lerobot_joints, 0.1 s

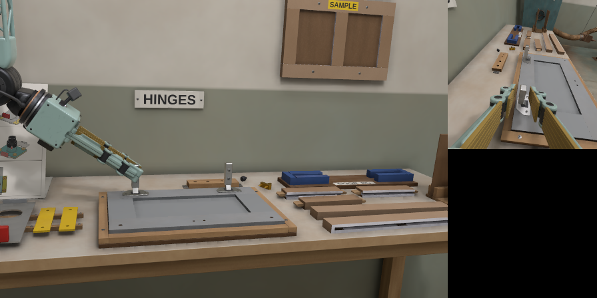R joints 19 57 120 74 -54 -4, 638 -485 87, 0 -82 -57, -100 0 0, 34. Torso joints 242. Camera -433 -416 377, 94 -26 -21, -26 -97 5
{"j1.pos": 18.8, "j2.pos": 57.0, "j3.pos": 119.6, "j4.pos": 73.6, "j5.pos": -54.1, "j6.pos": -4.0, "grip.pos": 19, "t1.pos": 242.4}

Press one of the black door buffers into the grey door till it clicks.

{"j1.pos": 18.1, "j2.pos": 53.5, "j3.pos": 121.4, "j4.pos": 74.8, "j5.pos": -52.7, "j6.pos": -5.5, "grip.pos": 19, "t1.pos": 242.6}
